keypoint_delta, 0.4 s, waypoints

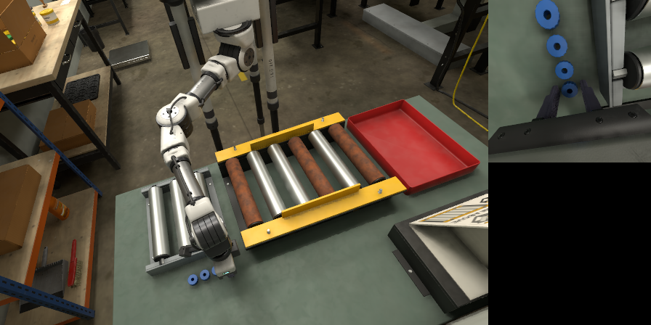R -156 753 260, 0 100 0, -30 0 95, 38. Base. Camera 768, -11 76 64, 99 15 0

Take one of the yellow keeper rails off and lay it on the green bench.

R500471500 B500500500
